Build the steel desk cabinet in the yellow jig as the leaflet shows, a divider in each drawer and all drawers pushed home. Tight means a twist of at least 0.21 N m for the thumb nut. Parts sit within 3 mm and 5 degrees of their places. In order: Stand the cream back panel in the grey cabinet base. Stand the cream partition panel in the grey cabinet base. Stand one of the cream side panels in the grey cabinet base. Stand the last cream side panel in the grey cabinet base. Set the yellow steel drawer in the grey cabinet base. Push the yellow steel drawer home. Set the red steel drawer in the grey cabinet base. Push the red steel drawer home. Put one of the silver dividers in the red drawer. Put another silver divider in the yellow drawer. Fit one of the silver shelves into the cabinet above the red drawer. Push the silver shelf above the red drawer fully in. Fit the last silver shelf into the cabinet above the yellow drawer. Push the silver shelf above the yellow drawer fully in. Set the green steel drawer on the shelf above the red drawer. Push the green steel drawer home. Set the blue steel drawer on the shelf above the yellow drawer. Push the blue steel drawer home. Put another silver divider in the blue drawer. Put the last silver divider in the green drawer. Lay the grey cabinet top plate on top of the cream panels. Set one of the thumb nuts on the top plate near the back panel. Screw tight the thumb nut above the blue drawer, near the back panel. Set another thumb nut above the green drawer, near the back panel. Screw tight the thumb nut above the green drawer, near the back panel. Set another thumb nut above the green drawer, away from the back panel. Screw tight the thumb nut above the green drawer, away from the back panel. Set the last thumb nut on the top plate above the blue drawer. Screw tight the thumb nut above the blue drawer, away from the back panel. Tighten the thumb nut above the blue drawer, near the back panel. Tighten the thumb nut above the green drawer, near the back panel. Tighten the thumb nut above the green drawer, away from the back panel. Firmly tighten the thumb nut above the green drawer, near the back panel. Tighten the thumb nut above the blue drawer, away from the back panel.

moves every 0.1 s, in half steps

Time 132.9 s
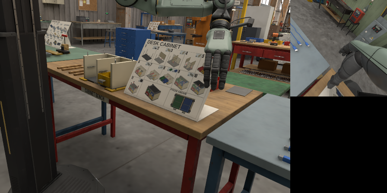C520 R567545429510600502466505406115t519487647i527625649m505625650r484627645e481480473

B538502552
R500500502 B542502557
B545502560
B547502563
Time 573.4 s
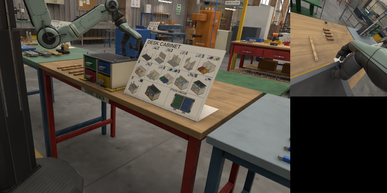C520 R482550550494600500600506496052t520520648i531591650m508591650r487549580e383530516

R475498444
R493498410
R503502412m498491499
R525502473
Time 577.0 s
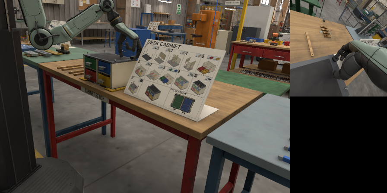C520 R478550538495600501600505496055t520521648i532596650m508592650r487549580e378532511

R547500540i498494499m500499500
R537500546i500499500
R516500519
hold
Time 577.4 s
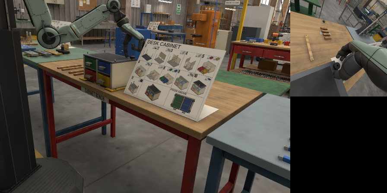C520 R485550544494600500600506496052t520521648i531591650m508591650r487549580e385530514

hold
hold
hold
R503502504
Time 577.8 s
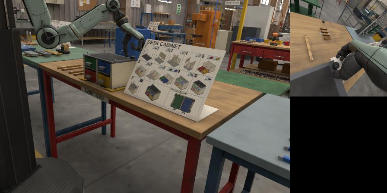C520 R484550543495600500600505496052t520521648i531591650m508591650r487549580e385530514

R503502504
hold
hold
R475500540
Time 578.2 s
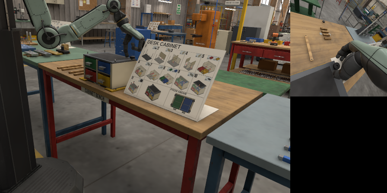C520 R485550544494600500600506496052t520521648i531591650m508591650r487549580e386530514

R456500568
R463500517
R477500447
R491500412
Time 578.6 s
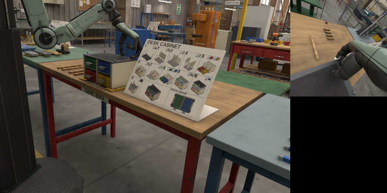C520 R478550548495600500600505496055t520521648i531591650m510598651r487549580e380531513

R501504410
R525502473
R542500549
R515500589
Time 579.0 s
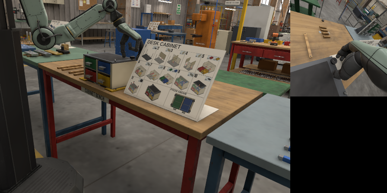C520 R482550542494600501600506496052t520521648i531592650m508592650r487549580e384531513

R473502583
R462500516
R474498442
R490498408
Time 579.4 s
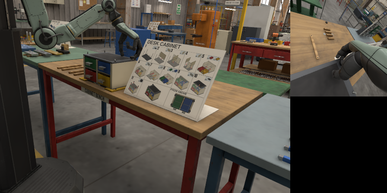C520 R478550547495600500600505496056t520521648i531591650m510599651r487549580e380531514

R503502412
R526504477m500495499
R542500549i498495499m500499499
R515498585i499499500m500501500
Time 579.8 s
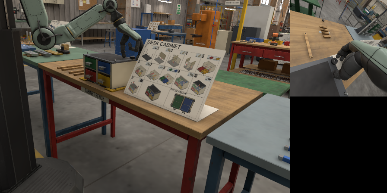C520 R483550542494600501600506496052t520521648i531591650m508591649r487549580e384531513

R473500581m500501500
R464500515
R475498444
R491498410
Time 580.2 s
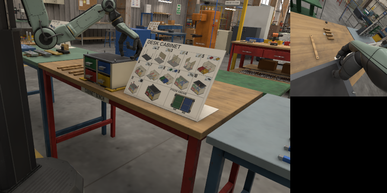C520 R478550547495600500600505496056t520521648i530591650m510599651r487549580e380531513

R502502414m498492499
R526504475
R544500546
R515498585
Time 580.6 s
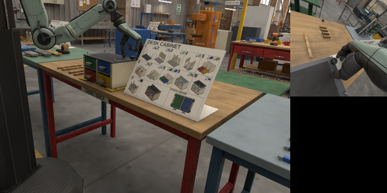C520 R483550542494600501600506496052t520521648i530591650m508591650r487549580e384531513

R473500581
R462500516
R475498444
R491498410
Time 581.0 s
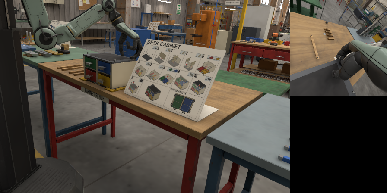C520 R478550548495600500600505497056t520521648i530591650m510599651r487549580e380531514

R503504410
R527504470m499493499
R543500543i499494499m500499500
R515498585i500499500
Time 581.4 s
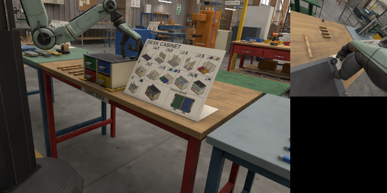C520 R483550542494600501600506496051t520521648i530591650m508591650r487549580e384531513

R473500583
R463500517i500501500m500501500
R475498444
R490498408
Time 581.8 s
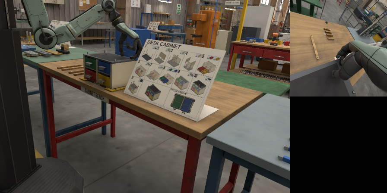C520 R478550548495600500600505497055t520521648i530591650m510598651r487549580e380531514

R502502408m498493499
R527502472m499494499
R544500546i499495500m500499500
R515500585i500499500
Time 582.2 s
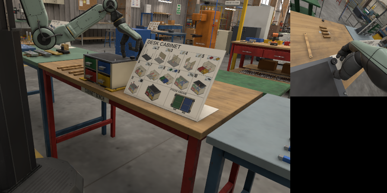C520 R483550542494600501600506496052t520521648i531592650m508591650r487549580e384531513

R473500583
R462500516
R474498442
R490498408
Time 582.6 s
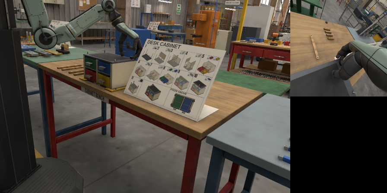C520 R478550548495600500600505497056t520521648i531591650m511599651r487549580e380531514

R503502410m497492499
R527504472m499494499
R542500547i499495500m500499500
R513498585i500499500
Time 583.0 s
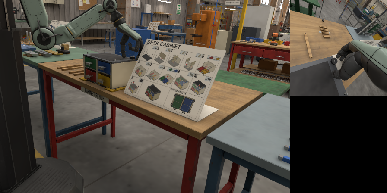C520 R481550539494600501600506496052t520521648i531592650m508591650r487549580e384531513

R473500583
R464500515
R475498444
R490498408
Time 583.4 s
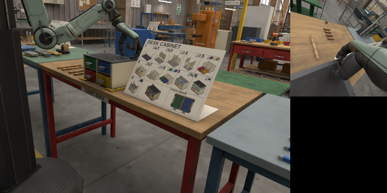C520 R478550548495600500600505497055t520521648i531591650m511599651r487549580e380531514

R502504406
R519504453m499493498
R533500510i498495499m500499499
R528498541i500499500
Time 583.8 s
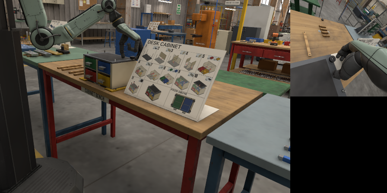C520 R480550537494600501600506496052t520521648i531592650m508591649r487549580e382531512

R515500546
R505500527i500501500
R499498506
hold
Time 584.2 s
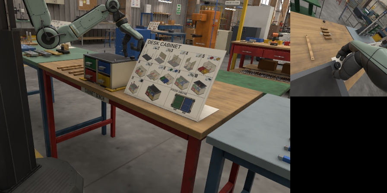C520 R483550544494600500600506496052t520521648i531592650m508591649r487549580e385530514

hold
hold
hold
hold
